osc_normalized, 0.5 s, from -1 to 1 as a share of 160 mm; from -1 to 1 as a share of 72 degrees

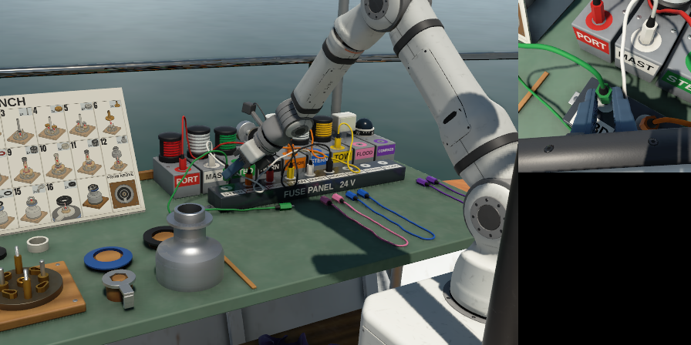R 726 157 932, 58 41 -70, 57 -82 0, 16. Camera -517 771 1429, 82 -46 -34, -48 -88 3

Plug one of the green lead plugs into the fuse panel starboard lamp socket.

[-0.005, 0.002, -0.115, 0.001, 0.006, 0.000, 0.99]
